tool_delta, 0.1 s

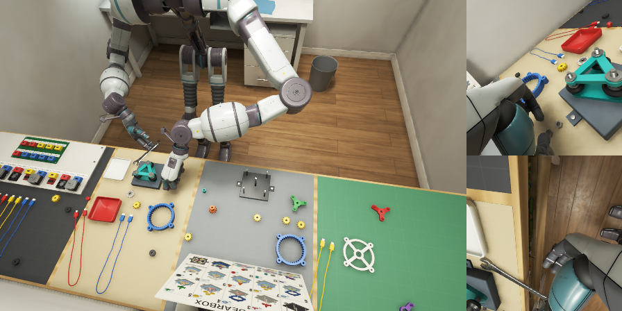R -462 982 685, 79 6 -61, -5 100 3, 84, tips 21 6 153, 30 110 154, 6 110 155. L -291 962 462, 0 100 -1, 38 1 93, 13, tips 24 -35 133, 26 -81 136, 9 -55 93. Base. Camera 984, -4 85 52, 100 4 0

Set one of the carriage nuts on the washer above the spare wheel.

R500500500500500500501t500500500i500500500m500500500 L500500508499500507499t500500500i500501499m499500500 B500500500
